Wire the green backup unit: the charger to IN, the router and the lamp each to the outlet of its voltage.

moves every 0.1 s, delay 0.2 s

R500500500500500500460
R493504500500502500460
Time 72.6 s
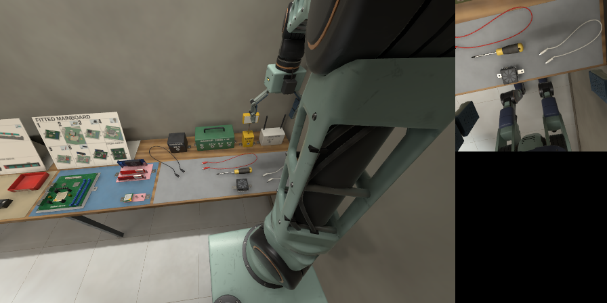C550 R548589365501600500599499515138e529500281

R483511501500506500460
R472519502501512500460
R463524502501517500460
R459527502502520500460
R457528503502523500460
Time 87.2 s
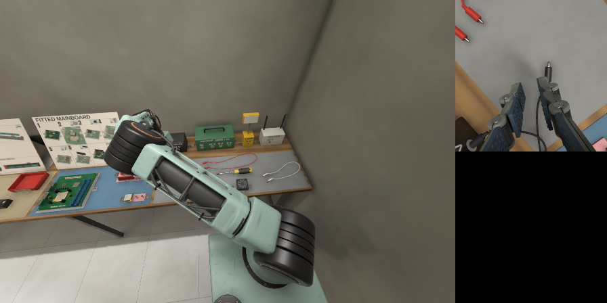C550 R435665370519598493462501407021e457559304

R501502491500511500500
Re498501495
hold
hold
hold
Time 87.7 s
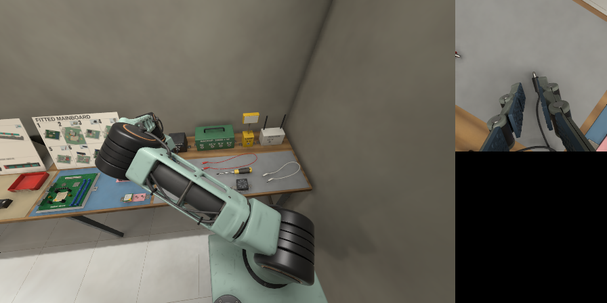C550 R436666364517598489440501420021e456558300

R498508500
R496517500499499500500
R495524500
R495524501
R496521500
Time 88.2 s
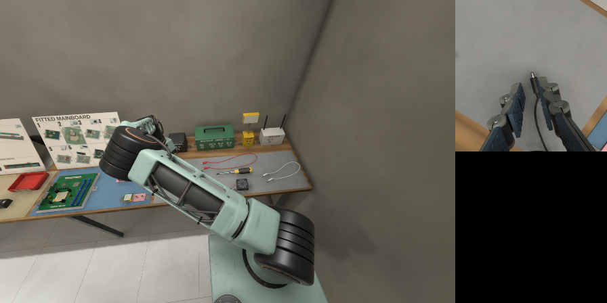C550 R436670364517598488440501420021e455561301

R498517500
R500512500
R500507500
R500503500
hold
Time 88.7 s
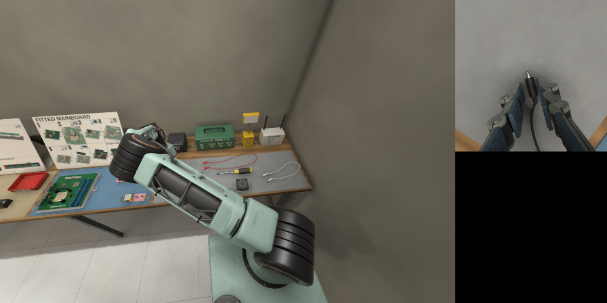C550 R434680364517598488441500420021e454568304

hold
R500500500500499500479
hold
hold
hold
hold
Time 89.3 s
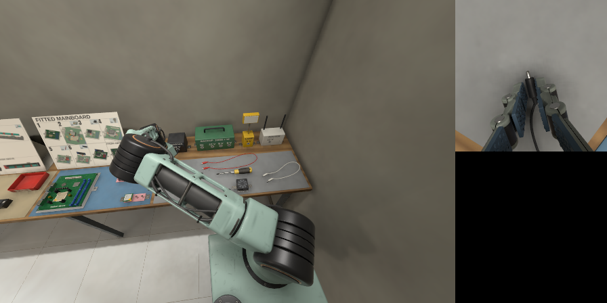C550 R434681364517598488441500419015e454568304

hold
R500498500
R501488500500499500500
R501477501500496500500
R504473504499487500500
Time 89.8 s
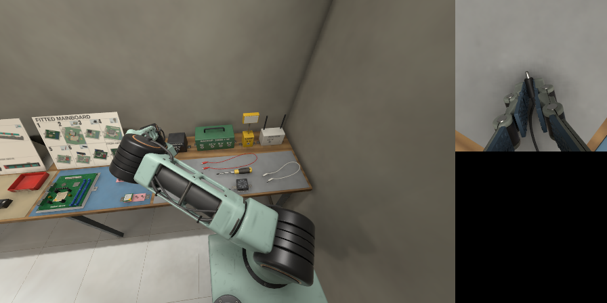C550 R434681364517598488441500419010e454568304

R508476507499479500500
R512482510500475500500
R513488511501474500500
R514494512500473500500
R514497513500474500500
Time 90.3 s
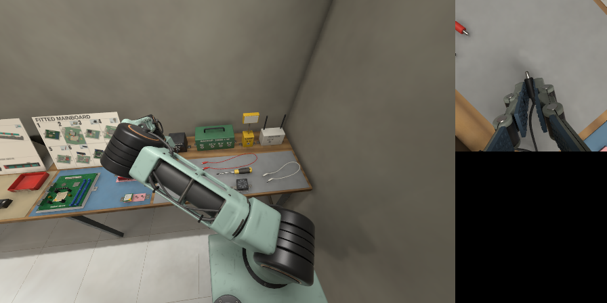C550 R437669367519598493466500406010e457559302

R514499513500474500500e503493500
R514500512500474500500
R513500511501474500500
R513500512501474500500
R512500511500474500500
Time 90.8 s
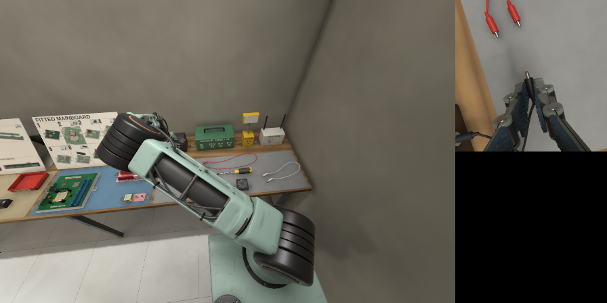C550 R445667374521598502515499401010e459554302

R512500511500473500500
R512500511500474500500
R512500511500474501500
R513500512500474501500
R512499512500474500500
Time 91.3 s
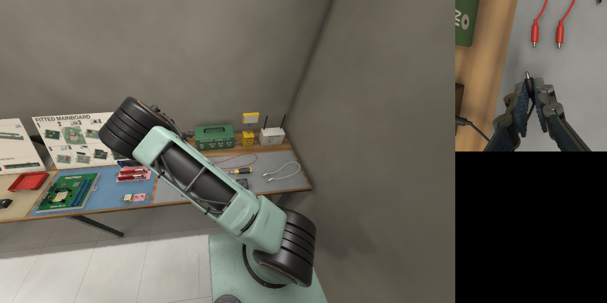C550 R452667380518598512560499420010e464547305

R512499512500474500500
R513501512500474500500
R513501513500474501500
R513502514500474501500
R514505516500474501500
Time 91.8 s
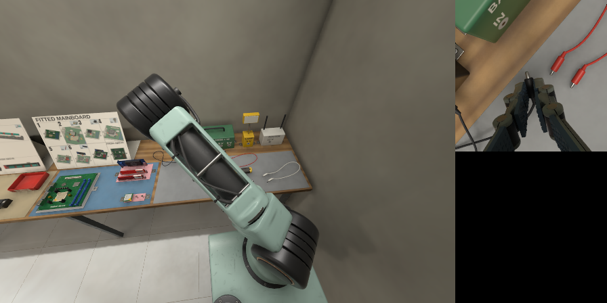C550 R459667386510598519591499458010e473540311

R513508517500475500500
R511511517500478500500
R508513516500483500500
R505511512500491500500
R503507506
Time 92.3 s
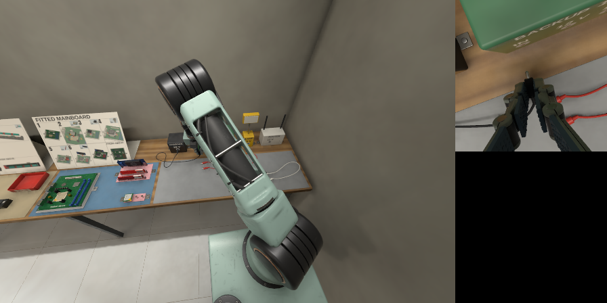C550 R466671394500598520600499503010e486539323

R501503502
R501501501500500500500
R500500500
hold
hold
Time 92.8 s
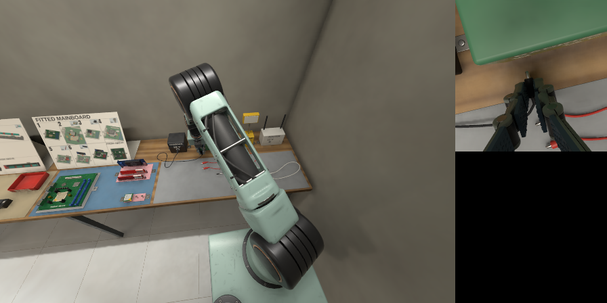C550 R467674398499598520599499512010e489541327

hold
R501500504
R501500508
R500500510499500500500
R499499509
R499499508
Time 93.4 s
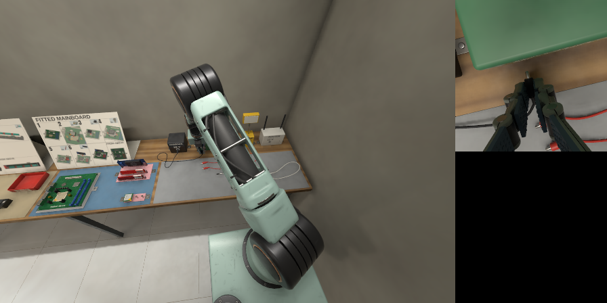C550 R467674399499598520599499512010e489542328

R499500508
R499501510
R499501512
R499501513
R499501513
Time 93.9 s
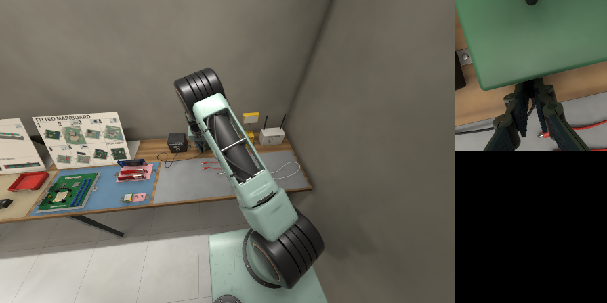C550 R467674404499598519599499512010e489545331

R499501513
R499501515
R498501516
R499500514
R499500510
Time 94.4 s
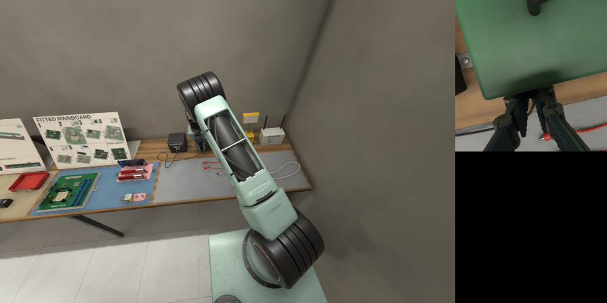C550 R467674406499599516599499512011e490548333

R500500505
R500500501
R501500498
hold
hold
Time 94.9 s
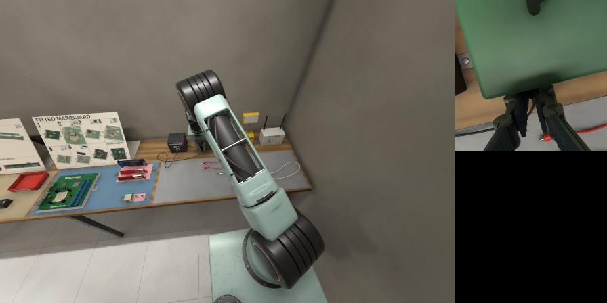C550 R467674405499598518599499512011e490546332

R501500499500500500510
hold
hold
hold
R499498499
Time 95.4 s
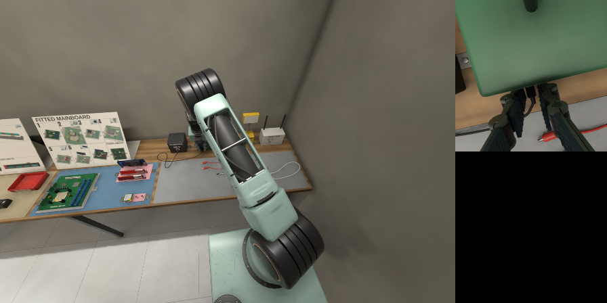C550 R467674405499598519599499512019e490545331

R500489497
R501480496500498500500
R501478494500488500500
R502482492500477500500
R502487491500471500500
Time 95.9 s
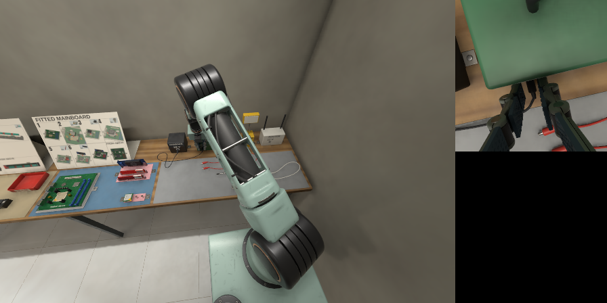C550 R467670404498598519599499513021e491542329

R502491491500469500500
R503496490500469500500
R503498490500469500500
R503500490500470501500
R503501490499469501500
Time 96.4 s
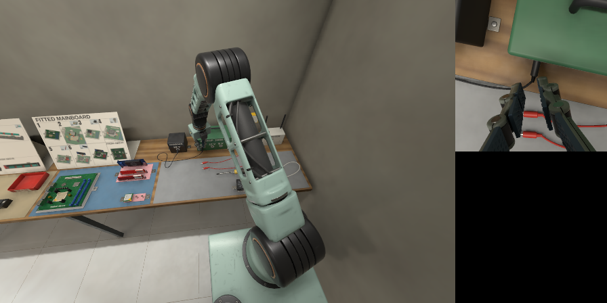C550 R468664399490598517583499555021e503534330

R504501490500469500500
R504502490500469500500
R503503489500469500500
R503504489500469500500
R504505488500470501500
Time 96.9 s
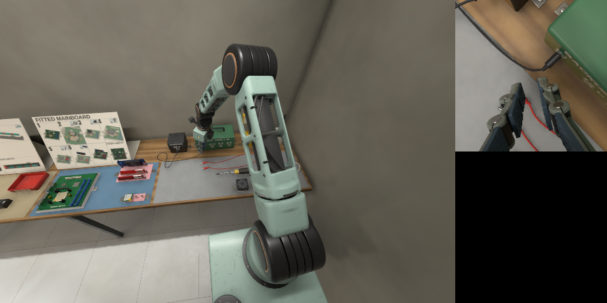C550 R470664393483598507534499594021e516534335

R504505488499471501500
R504505489499476500500
R503504490500482500500
R502502494500490500500
hold
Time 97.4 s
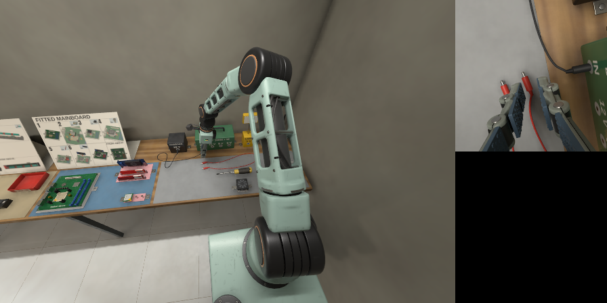C550 R471666387481598497484500599021e525538339

hold
hold
R500509499
R500518499
R501523499
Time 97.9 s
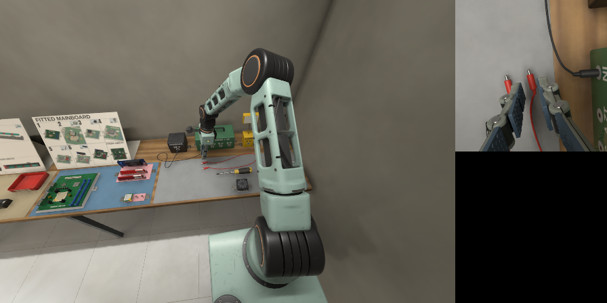C550 R472667385482598495472500596021e526538339

R501523500501500500500
R500521500
R500517500
R500512500
R500508500
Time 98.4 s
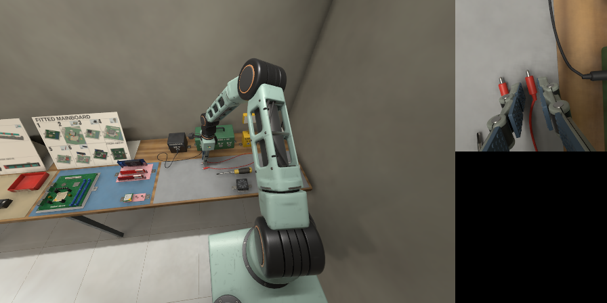C550 R472678385482598495472500596021e525545343

R500503500
hold
hold
R500500500500500500479
hold
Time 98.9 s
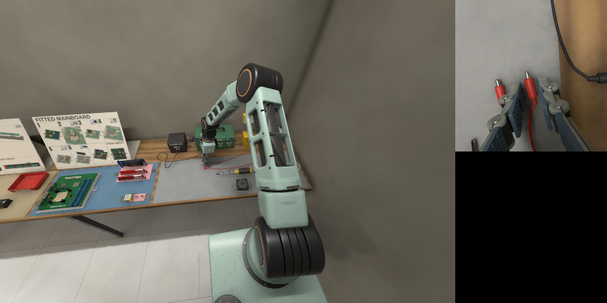C550 R473682385482598495472499596021e524547344

hold
hold
hold
hold
R500493500500501500500
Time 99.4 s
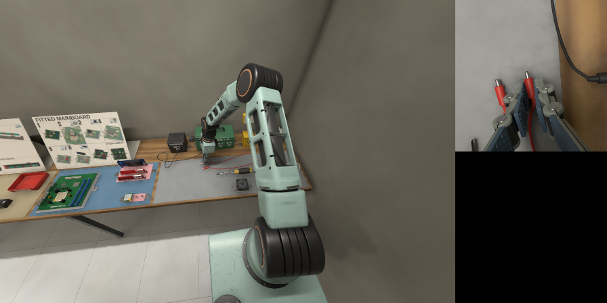C550 R473682385482598495472499596011e524547344

R500481501
R509473502500505500500
R524471504500511500500
R537476507500515500500
R545486509499519500500
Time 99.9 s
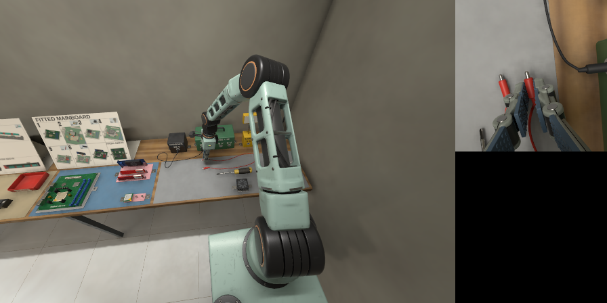C550 R475674385481598497478499598011e526542342

R548495510499522500500
R549499509500523500500
R549499509500525500500
R547500509500526500500
R546500510499526499500
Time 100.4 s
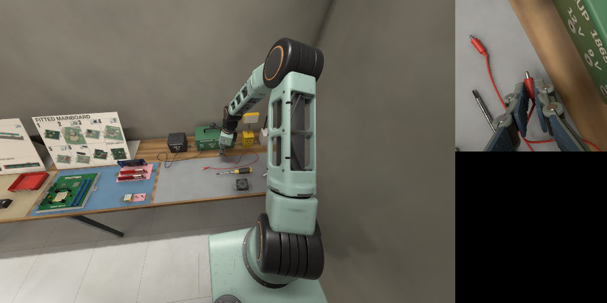C550 R500668390481598504517499599011e538533336

R546500510500526499500
R545500509500526500500
R546500508500527500500
R545501508500526499500
R545501509500526499500e503499499
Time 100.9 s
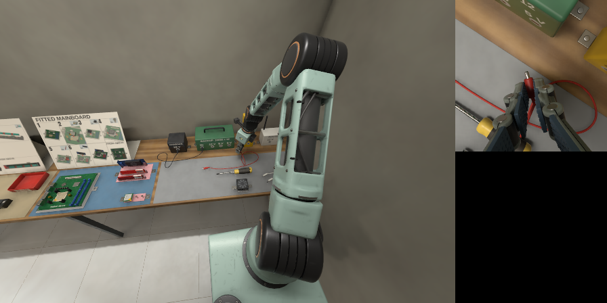C550 R523668394484598512558499581011e545530332

R548500510500526500500e504501500
R549500509500525500500e507502501
R550501510500524499500e509505502
R549503511500522499500e509508504
R545506512500519500500e509511507
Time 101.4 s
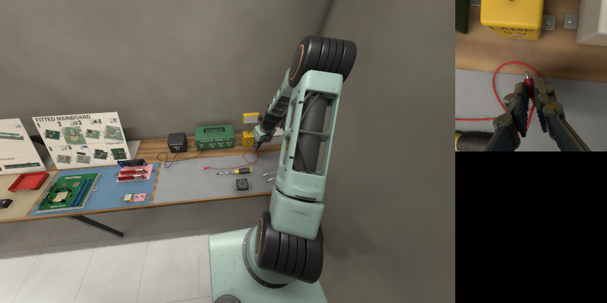C550 R551668399493598518592499540011e549530332

R540509512500515500500
R529511512500510499500
R517513511501506499500
R508511508501503499500
R504507505
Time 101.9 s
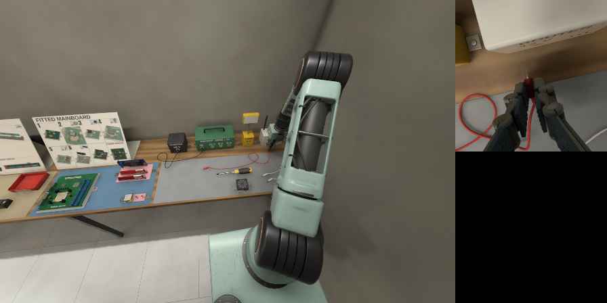C550 R572672405499598519599499513011e555537336

R502503502
hold
hold
hold
R503499506499500501500
R506499512497500501500
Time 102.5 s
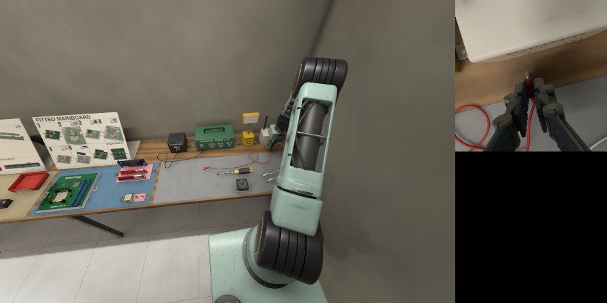C550 R574675407500598520599498511011e556540338

R505500512
R500500510
R499500508
R499500508
R499500510
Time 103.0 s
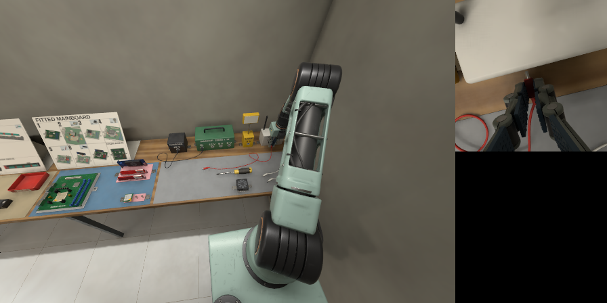C550 R575675411499599517599500511011e556544340

R498500513
R498500514
R498501515
R498501517
R498501516
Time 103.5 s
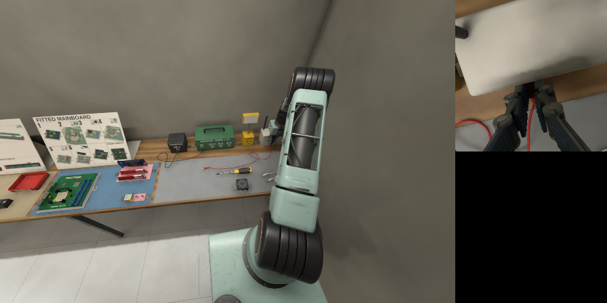C550 R575675415499599515599500511011e555547343

hold
R498500515
R498500510
R499500505
R499500501
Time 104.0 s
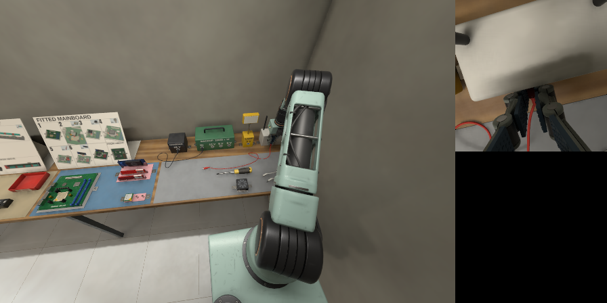C550 R575675416499599514599500511010e555549344

R499500499
R499500498
hold
hold
R499500498500500500510
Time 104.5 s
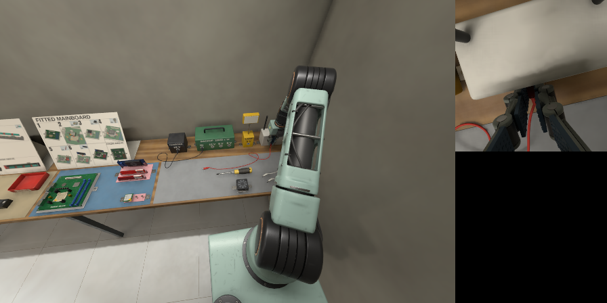C550 R575675415499598517599499511011e555546341

hold
hold
hold
R500493499
R499481496
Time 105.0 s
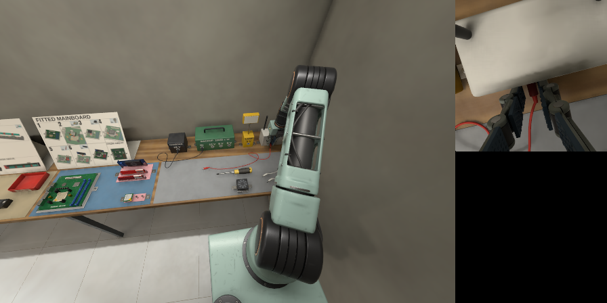C550 R575675415499598518599499511021e555546341

R489474491500496501500
R473477484500490501500
R461484481500484500500
R454490481500480500500
R452496481500478500500
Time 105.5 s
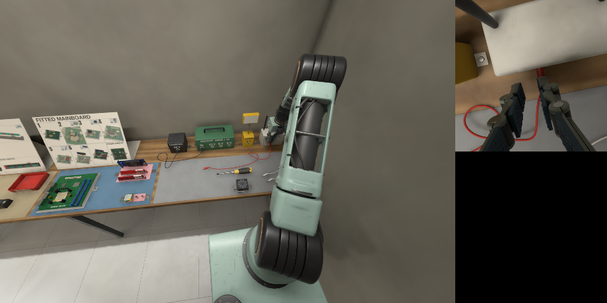C550 R569666411497598518598500517021e553537336

R452499482500476500500
R451500481500473500500
R451500482500471501500
R452500482500471501500
R451501482500470501500
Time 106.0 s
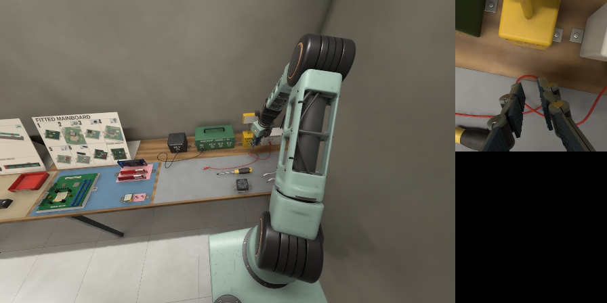C550 R543663401490598516582499557021e548529331

R451501481500469500500
R452502481500470500500
R451502481500471501500
R452503482499472501500
R452503482500472501500
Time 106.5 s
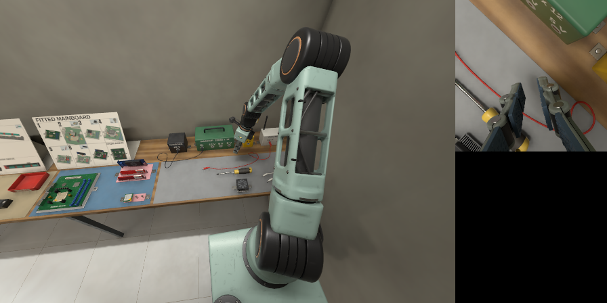C550 R517664391483598508538499592021e544528331

R452503482500474501500
R452503481500477501500
R453503483500480501500
R459502484500484500500
R468502487500489500500
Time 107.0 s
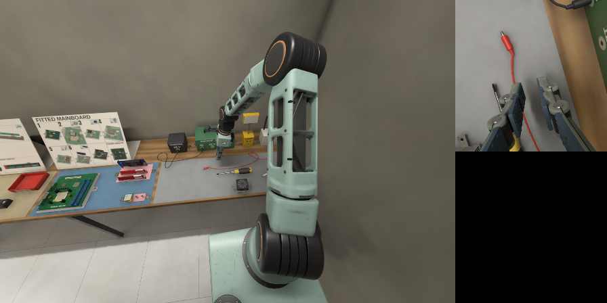C550 R491666381481598498489500599021e536531334

R479501492500493501500
R489501496
R496500499500499500500
hold
R500500500
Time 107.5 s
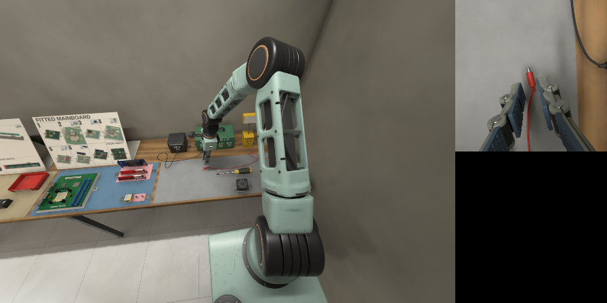C550 R476667376481598495471500596021e529533335

hold
hold
R500509499
R500519499500501500500
R500525499
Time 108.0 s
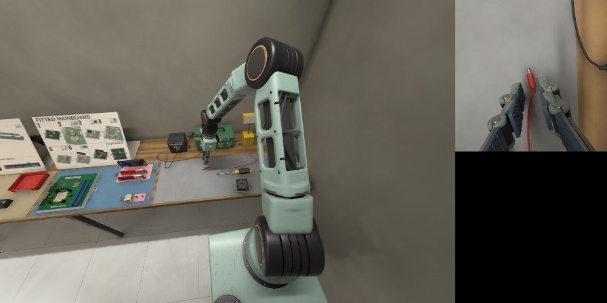C550 R475667376481598495470500595021e528533336

R500526499500502499500
R500522499
R500517500
R500512500
R500508500
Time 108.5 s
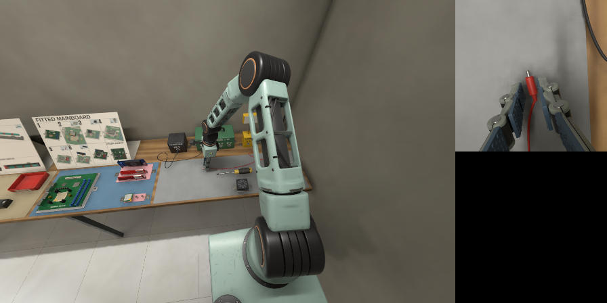C550 R475679375482598495472500596021e525540340

hold
hold
R500500500
hold
R500500500500500500479
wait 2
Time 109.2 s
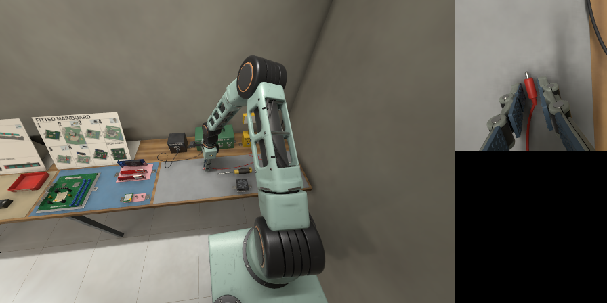C550 R475682375482598495472500596021e524542342

hold
hold
hold
R500498500
R500489500500501500500
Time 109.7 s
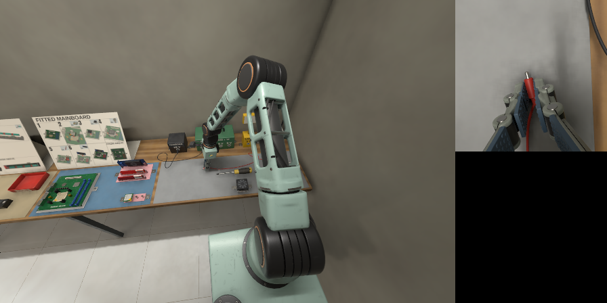C550 R475682375482598495472500596011e524542342

R500480501500504501500
R501477502500513501500
R502480503500521500500
R502485506499525500500
R503490508499526500500
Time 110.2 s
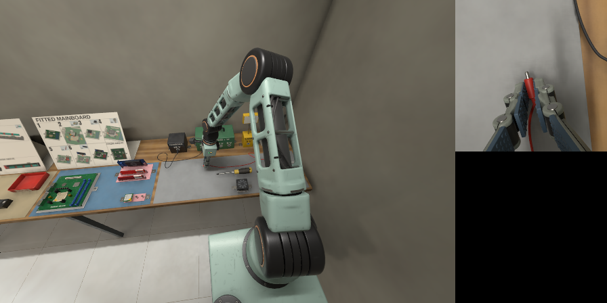C550 R475676375481598496477499597011e526537338

R504495511500526500500
R504497512500525499500
R505499511500525499500e482496492
R505500511500526500500e482497492
R505500511500526500500
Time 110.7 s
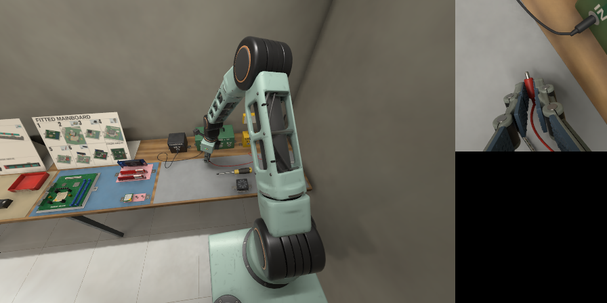C550 R477670380482598506529500596011e521531333

R505500511500526499500
R504500511500525499500
R504500511500525500500
R505501512500526500500
R504503512500526500500
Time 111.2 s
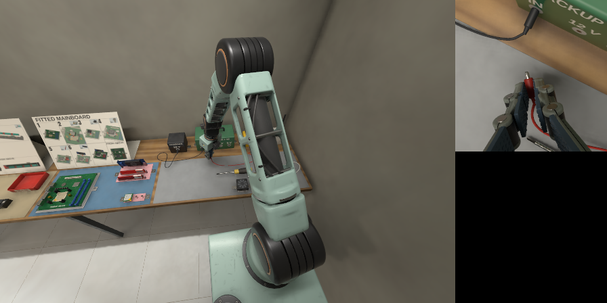C550 R480669386486598513567500574011e511530329

R503504512500525499500
R504505514501525499500
R503507515501524500500
R502509515500520500500
R502508513500512500500
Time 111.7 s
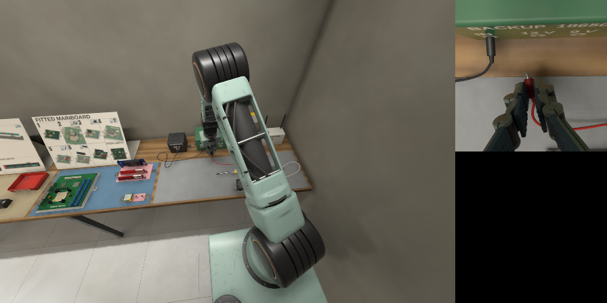C550 R483671393495598519595499530011e500533328

R501506508
R501503504
hold
hold
hold
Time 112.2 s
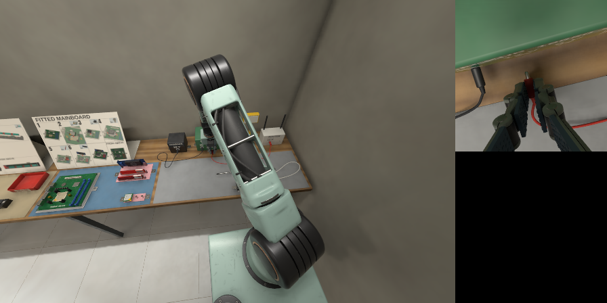C550 R483674399499598520599499511011e495538329

R500499505499500500500
R501499509498501499500
R501500510
R499500509
R499499508
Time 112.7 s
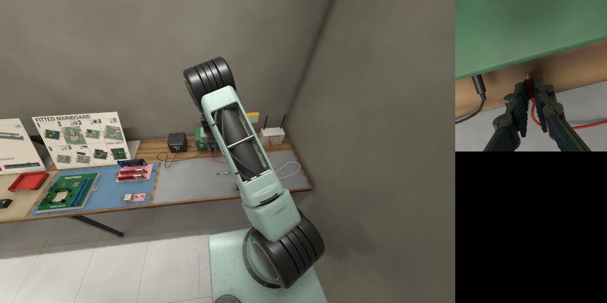C550 R484674401500598518599499511011e495540330

R499500508
R499500510
R499500512
R499500514
R499500515
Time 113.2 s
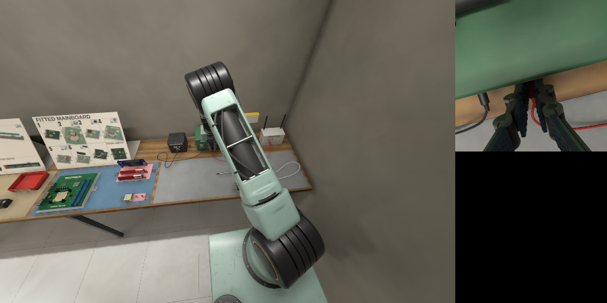C550 R483674405500598517599498511011e495542333

R498500517
R498501518
R499500515
R499500514
R499499509
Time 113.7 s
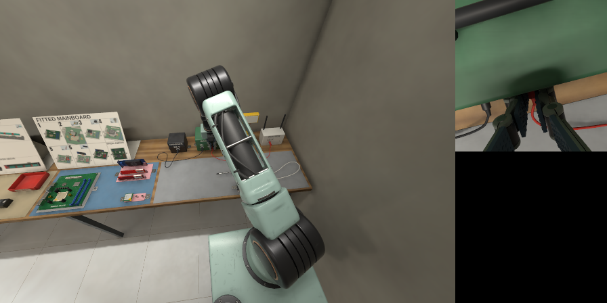C550 R483674408500599515599498511011e495545335

R500499504
R500499500
R501499498
R501499498
hold
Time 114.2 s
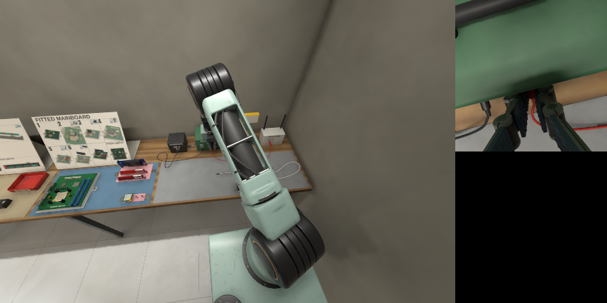C550 R483674406500598518599499511010e495543333

hold
R501499498500500500511
hold
hold
hold
R500494498
